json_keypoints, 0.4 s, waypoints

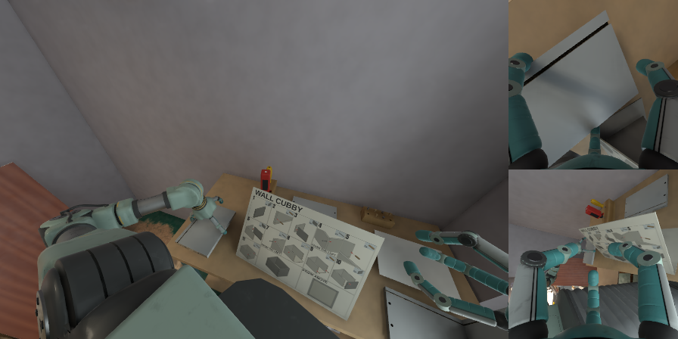R 390 -89 1206, 35 84 -41, -22 -35 -91, 50, tips 0 -33 146, 29 16 147, -28 16 146. L 330 484 879, 32 8 -95, 91 26 33, 142, tips 0 73 146, 79 -46 140, -81 -42 140. Base. Head 39 39. Camera 91 56 1511, 61 49 -63, 63 -78 0
{"right": {"points": [348.3, -190.1, 1255.2, 397.3, -76.6, 1237.7, 382.3, -101.2, 1174.3], "thumb": [0.0, -33.0, 146.4], "index": [28.5, 16.4, 147.0], "middle": [-28.1, 16.4, 146.3]}, "left": {"points": [291.8, 474.3, 992.2, 403.5, 504.6, 905.1, 256.0, 463.0, 852.3], "thumb": [0.0, 73.1, 146.4], "index": [79.0, -45.5, 139.8], "middle": [-80.8, -41.7, 140.2]}, "base": [0.0, 0.0, 0.000], "head": [0.681, 0.674]}

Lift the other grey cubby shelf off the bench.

{"right": {"points": [347.7, -190.7, 1255.1, 396.9, -77.1, 1237.9, 381.7, -101.7, 1174.1], "thumb": [0.0, -33.7, 146.7], "index": [28.5, 16.3, 147.0], "middle": [-27.8, 16.0, 145.6]}, "left": {"points": [319.9, 458.5, 993.9, 431.3, 483.1, 906.1, 284.7, 449.0, 854.6], "index": [14.0, -33.4, 143.9], "middle": [-10.9, -38.8, 143.2]}, "base": [-3.0, -0.6, 0.040]}
